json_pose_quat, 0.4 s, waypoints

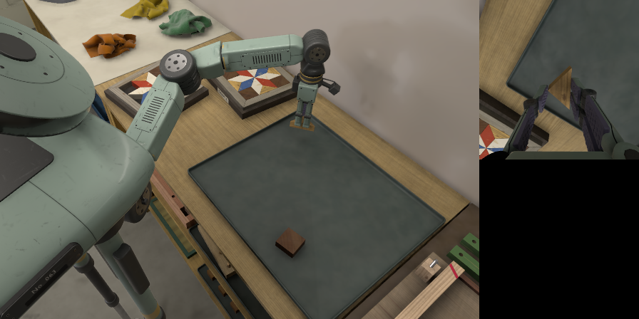R 777 -210 104, 1 0 -100, -96 -27 -1, 38. Base. Camera -35 -512 882, 54 36 -76, 55 -83 -1
{"arm": {"position": [0.777, -0.210, 0.104], "rotation": [0.004, -0.798, 0.602, -0.004], "gripper": 0.038}, "base": [0.000, 0.000, 0.000]}

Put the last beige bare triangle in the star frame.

{"arm": {"position": [0.733, -0.061, 0.109], "rotation": [0.000, -0.761, 0.648, 0.001], "gripper": 0.029}}
